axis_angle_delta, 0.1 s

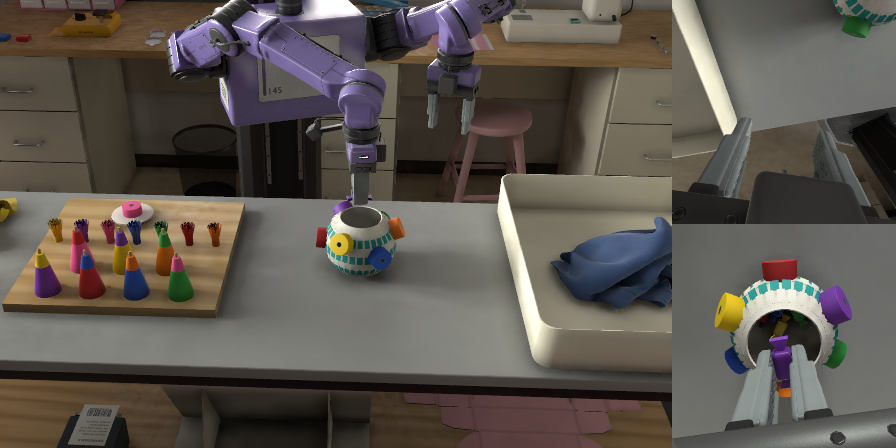R 597 -3 164, -1 0 -100, -98 22 1, 16. L 527 209 256, 0 0 -100, -66 -75 0, 58. Base. Camera 1866 -440 940, -81 25 -53, 29 96 0

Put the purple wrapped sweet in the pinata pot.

right position: 0.2 0.4 -0.8; rotation: 0.31 -0.41 0.85 0.9; gripper: 1.2
left position: 0.0 0.0 0.0
base: 0.0 0.0 0.0
